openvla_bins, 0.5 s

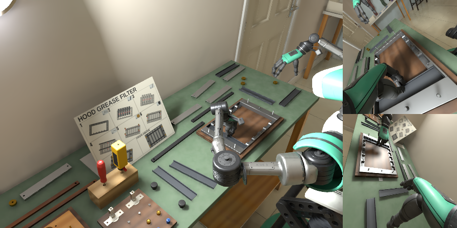R 615 -214 1607, -1 78 62, -99 7 -11, 96, tips 15 -12 123, 21 106 124, 4 106 125, -13 107 122, -28 104 102. L 275 96 1435, -5 81 59, -67 41 -62, 1, tips 15 -39 125, 24 -54 126, 6 -55 125, -10 -42 56, -22 -42 51. Base. Camera 991, 1 -78 -62

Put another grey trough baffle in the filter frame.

128 128 128 128 128 128 255 128 128 128 128 128 128 128 128 128 128 128 128 128 128 128 128 128 128 128 128 128 24 128 132 128 127 125 128 128 125 128 128 129 133 128 129 131 128 128 128
